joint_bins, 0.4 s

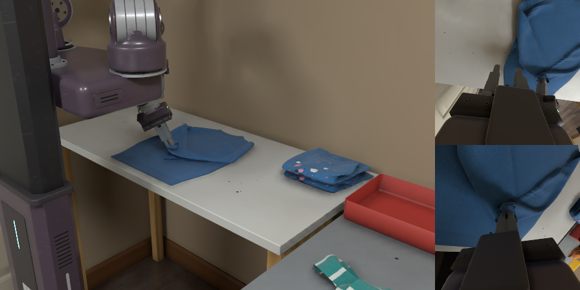R joints -54 49 46 82 105 -26 -96, 314 4 55, 30 -31 -90, 64 -64 43, 4. L joints -3 21 53 86 1 20 2, 403 168 163, 0 0 -100, -1 -100 0, 34. Torso joints 850. Base. Camera -602 -1049 624, 68 63 -38, 68 -73 0

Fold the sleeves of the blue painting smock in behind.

119 117 142 132 111 131 142 12 128 128 128 128 128 128 128 91 128 128 128 128
